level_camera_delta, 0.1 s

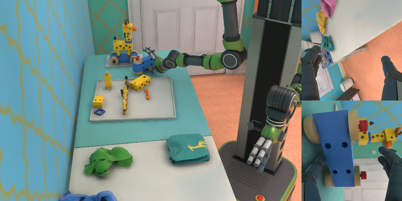R -56 953 1833, -66 6 75, -4 -100 4, 114, tips 0 -66 146, 12 65 147, -12 66 146. L 328 851 854, -45 66 -59, 40 75 53, 126, tips 0 75 145, 12 -74 147, -12 -74 147. Base. Camera 1029, -2 56 83, 100 4 0

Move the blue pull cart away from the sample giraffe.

R498500502500500500501t500500500i500500500m500499501 L500500500 B500500500
